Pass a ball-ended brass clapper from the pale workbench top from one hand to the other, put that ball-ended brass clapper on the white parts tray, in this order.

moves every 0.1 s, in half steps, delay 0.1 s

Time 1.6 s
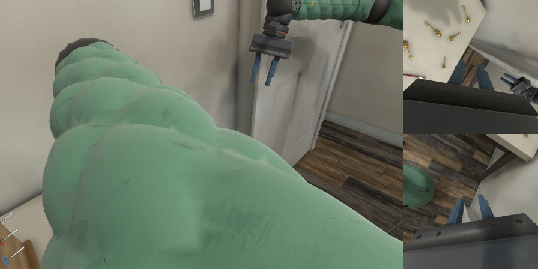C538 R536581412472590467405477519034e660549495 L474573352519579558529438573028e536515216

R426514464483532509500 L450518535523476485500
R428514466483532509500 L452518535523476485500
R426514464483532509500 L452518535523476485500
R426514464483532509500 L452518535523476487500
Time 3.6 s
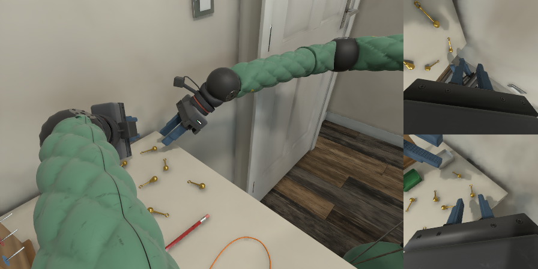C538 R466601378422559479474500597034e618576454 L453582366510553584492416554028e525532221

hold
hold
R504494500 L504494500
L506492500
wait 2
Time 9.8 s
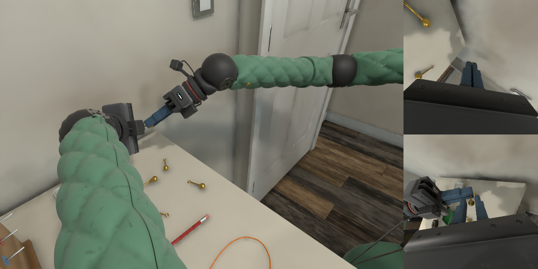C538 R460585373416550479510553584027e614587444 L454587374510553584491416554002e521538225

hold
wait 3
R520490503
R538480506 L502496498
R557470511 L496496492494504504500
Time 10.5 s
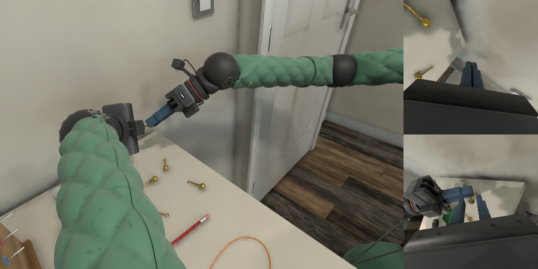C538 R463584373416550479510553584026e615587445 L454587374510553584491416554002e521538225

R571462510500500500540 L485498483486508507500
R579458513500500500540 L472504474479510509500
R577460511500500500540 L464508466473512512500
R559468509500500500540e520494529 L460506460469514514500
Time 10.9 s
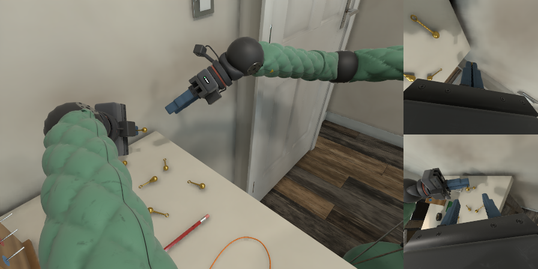C538 R478576376416550479511553584063e622588455 L450588370512563576500423564002e520539227

R538478506500498500540 L460506460467514516500
R522486503500498500540 L457506458467514516500
R510494501 L457506458467514514500
L460506460469514514500
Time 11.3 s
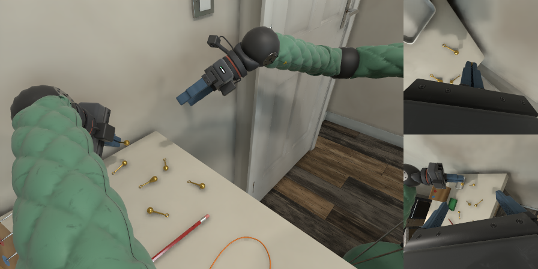C538 R484573378416550479510553584110e626587461 L440590361511581558515441579002e516545231

L460506460469514516500
L460504460467514516500
L460506460467514514500
L460510460467514514500
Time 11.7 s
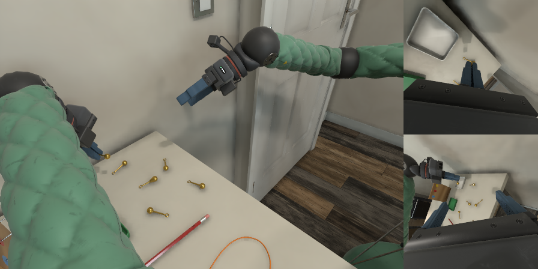C538 R485573377416550479510553584110e626587461 L430593353507593536529463588002e511554238

L458512460469514516500
L457514458469516516500
L462514460469514514500
L468512470473512512500
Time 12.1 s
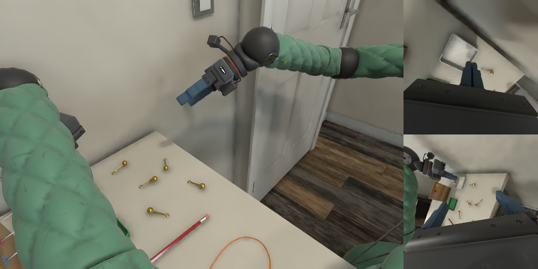C538 R484573377416550479510553584110e626587461 L420596344500599514541487590002e508562245

L479506479483508509500
L491500488490504505500
hold
hold
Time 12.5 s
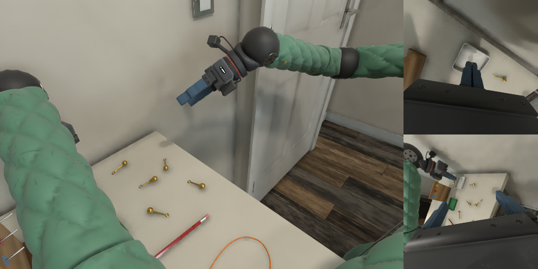C538 R484573377416550479510553584110e626587461 L416598340496600502546500589002e506565249

hold
L502510500
L500526500
L500536500500500502500
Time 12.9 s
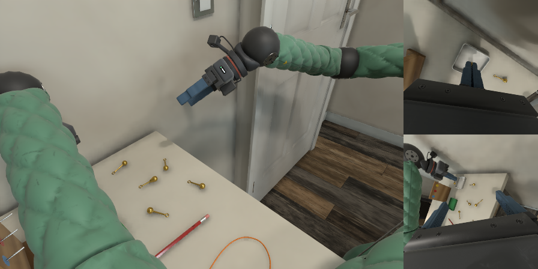C538 R485573377416550479510553584110e626587461 L416600340496600502546500589002e506565249

L500536500
L502528500
L502516500
L502506498
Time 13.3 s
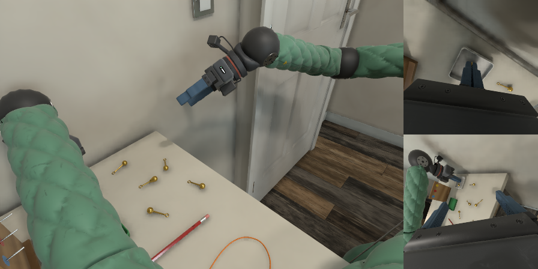C538 R484573377416550479510553584110e626587461 L415608340495600502546500589002e506566248

hold
hold
L504496500
L504496500502500500516
hold
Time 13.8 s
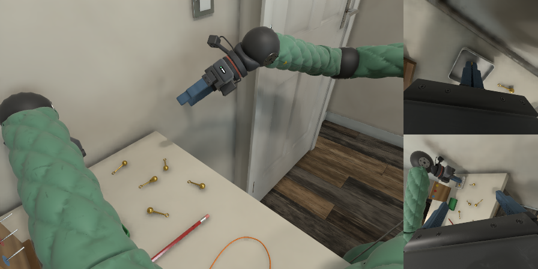C538 R484573377416550479510553584110e626587461 L415609340495600502546500589002e506566248

L502496498500500500500
hold
L504492500
L504478500
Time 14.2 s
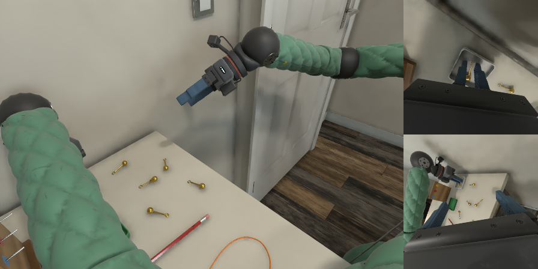C538 R484573377416550479510553584110e626587461 L415609340496600502546500589018e506566248

L504460500500500500540
L508438500500500500540
L516420499500500502540
L526416496500500502540
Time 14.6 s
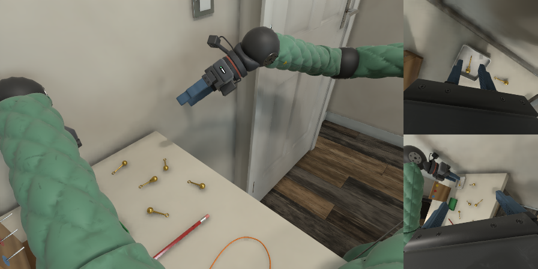C538 R484573377416550479510553584110e626587461 L416599340495600503546500589047e506566249

L534422496500500500540
L532440498500500500533
L524460499
L512478499
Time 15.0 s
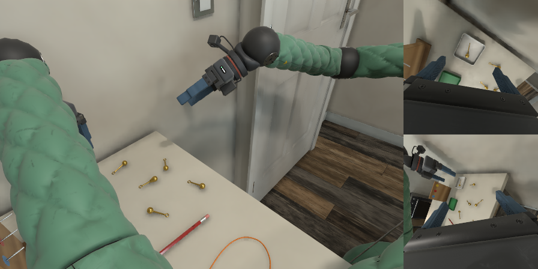C538 R485573377416550479510553584110e626587461 L422585340495600502546500589110e507562247

hold
hold
hold
hold
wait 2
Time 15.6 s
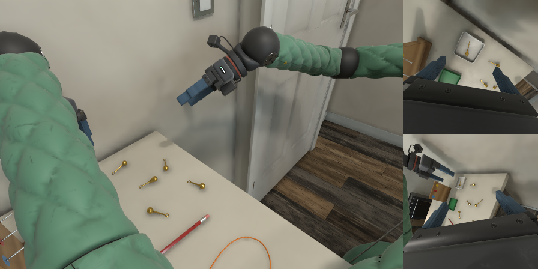C538 R484573377416550479510553584110e626587461 L423584340495600502546500589110e507562247

hold
hold
hold
L504494500
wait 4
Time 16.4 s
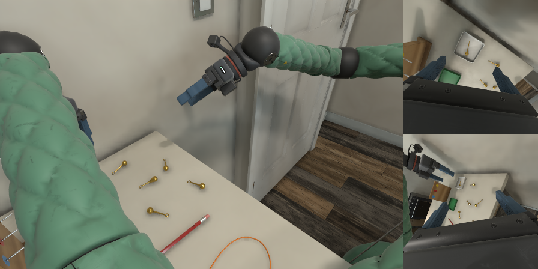C538 R484573377416550479510553584110e626587461 L423584340495600502546500589110e507562247

hold
hold
hold
hold
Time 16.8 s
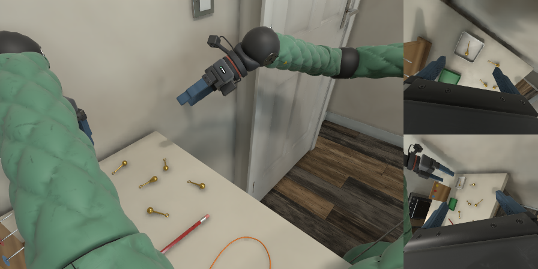C538 R484573377416550479510553584110e626587461 L423584340495600502546500589110e507562247

done
